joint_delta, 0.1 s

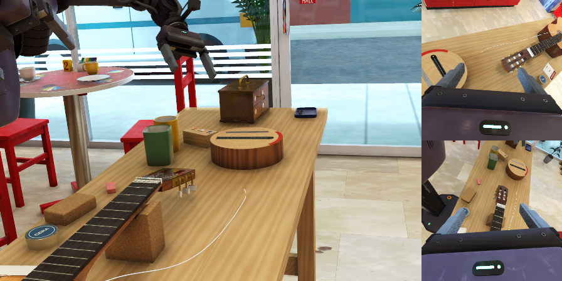R joints 111 65 -79 115 -66 53 -137, 392 -98 366, -12 75 -65, 85 42 32, 110. L joints 67 126 -68 121 -37 41 -85, 390 418 249, 58 -52 -63, -42 -85 31, 107. Torso joints 654. Camera 976 -691 463, -43 85 -30, 90 43 -7

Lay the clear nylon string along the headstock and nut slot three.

R500500500500500500500500 L475458550557487415500463
